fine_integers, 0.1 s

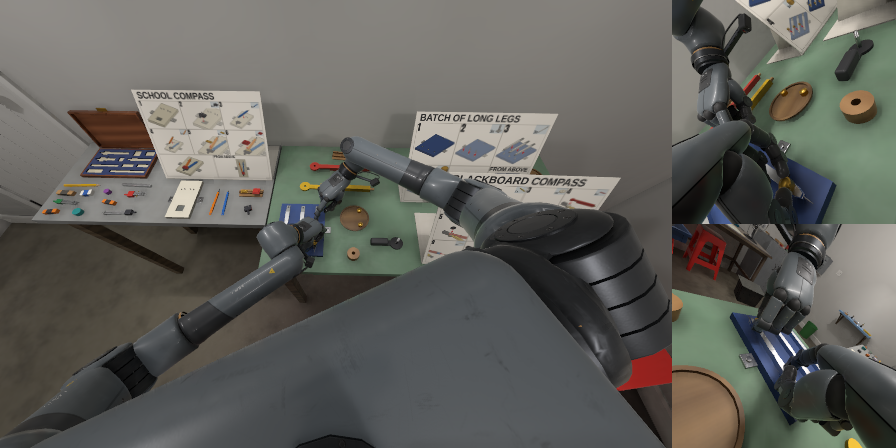R 516 -181 20, -2 15 -99, -13 98 15, 0, tips 35 77 94, 30 110 121, 6 40 65, -13 38 59. L 411 -80 23, 0 1 -100, -57 82 1, 2, tips 17 -32 107, 25 -57 109, 6 -44 73, -13 -41 65. Base. Head -24 61. Camera 109 -26 696, 44 -19 -88, -40 -92 0
51618,-18106,2023,2131,-31133,-2357,0,3500,7721,9412,2953,11012,12079,560,4021,6493,-1303,3777,5949,41144,-8010,2276,-9388,29968,173,234,1713,-3157,10685,2487,-5719,10861,560,-4363,7314,-1317,-4057,6477,0,0,0,-4130,10726

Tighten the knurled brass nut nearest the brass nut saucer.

51599,-18231,1707,2126,-31155,-2145,0,3496,7704,9428,2953,10509,12263,560,3957,6497,-1278,3781,5938,41236,-8099,2266,-7547,30471,175,0,1788,-3593,10527,2487,-5215,10658,560,-4362,7027,-1317,-4056,6189,0,12,1,-4123,10725
